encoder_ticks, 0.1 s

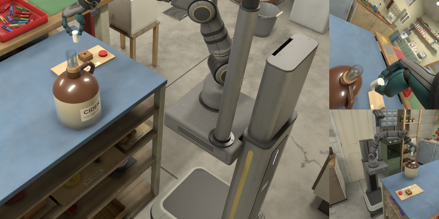R joints -51 17 -18 71 5 57 0, 470 318 330, 1 -1 -100, 83 56 0, 15, tips 12 22 104, 18 50 106, 4 49 105. Torso joints 552. Base. Camera -471 1034 1099, 43 -57 -70, -77 -64 5
1466,2236,1839,2851,2101,2692,2048,15,12,22,104,18,50,106,4,49,105,552,0,0,2048

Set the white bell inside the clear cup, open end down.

1455,2250,1868,2800,2119,2729,2019,0,14,28,103,18,46,104,4,48,105,552,0,0,2048
